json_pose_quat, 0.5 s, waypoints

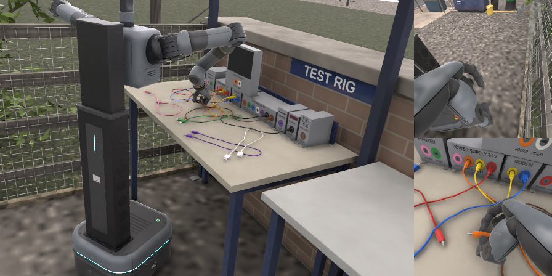R 485 -123 857, 6 47 -88, 82 -53 -23, 0, tips 17 33 108, 25 54 109, 6 44 70, -13 40 62. L 281 438 992, 5 47 -88, 97 18 15, 18, tips 17 -22 108, 26 -71 109, 6 -44 74, -13 -41 66. Base. Camera -1252 -1207 1568, 79 46 -41, 53 -85 7
{"right": {"position": [0.485, -0.123, 0.857], "rotation": [0.201, -0.864, -0.441, -0.137], "gripper": 0.000, "thumb": [0.017, 0.033, 0.108], "index": [0.025, 0.054, 0.109], "middle": [0.006, 0.044, 0.070], "ring": [-0.013, 0.040, 0.062]}, "left": {"position": [0.281, 0.438, 0.992], "rotation": [0.131, -0.606, -0.757, -0.206], "gripper": 0.018, "thumb": [0.017, -0.022, 0.108], "index": [0.026, -0.071, 0.109], "middle": [0.006, -0.044, 0.074], "ring": [-0.013, -0.041, 0.066]}, "base": [0.000, 0.000, 0.000]}

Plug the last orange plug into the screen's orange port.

{"right": {"position": [0.485, -0.123, 0.871], "thumb": [0.018, 0.037, 0.105], "index": [0.025, 0.050, 0.107], "middle": [0.006, 0.045, 0.065], "ring": [-0.013, 0.042, 0.058]}}
